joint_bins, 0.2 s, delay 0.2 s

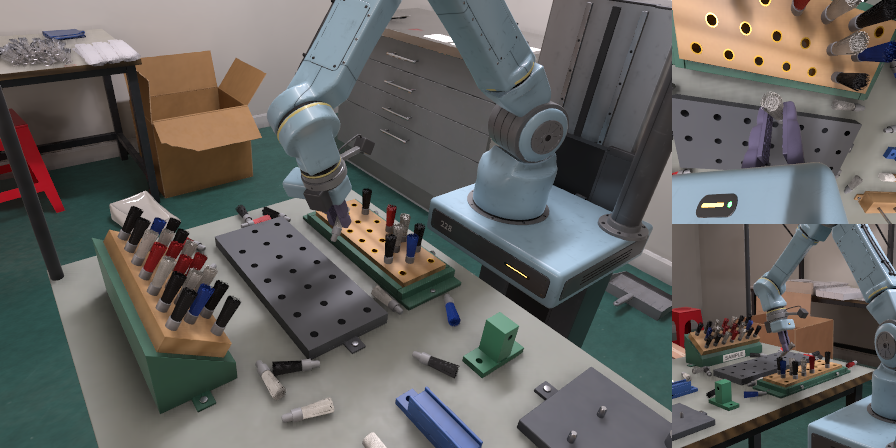R joints 17 35 19 108 -31 72 -36, 476 -23 889, -37 2 -93, -38 91 17, 13. Torso joints 466. Base. Camera 879 525 1307, -49 -69 -53, -83 56 3

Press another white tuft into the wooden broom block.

123 134 121 127 119 155 128 0 128 128 128 128
